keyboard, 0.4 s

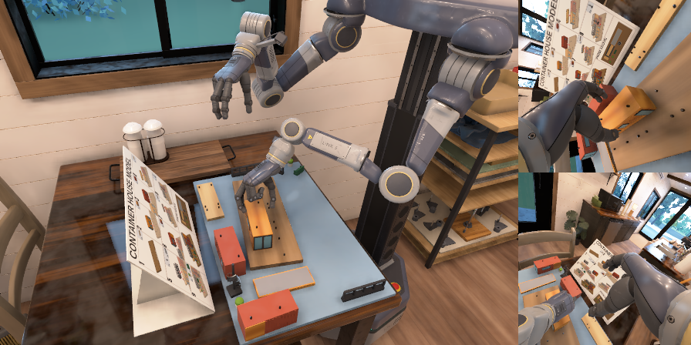R -55 401 788, 5 94 -33, -62 -23 -75, 88, tips 15 -4 125, 24 97 125, 6 100 125, -10 40 66, -21 39 60. L 3 671 724, 7 92 -40, 98 0 19, 68, tips 16 -5 125, 24 -88 126, 6 -88 126, -10 -40 66, -22 -39 59. Base. Camera 787, 1 61 80, 100 -1 0

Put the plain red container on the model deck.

R> a4 f49 s33 i2 e4 x3 thumb 0 -4 -1 index 0 2 0 middle 0 -1 0 ring 0 0 1 little 0 0 1 L> d32 r20 s46 i4 e1 j8
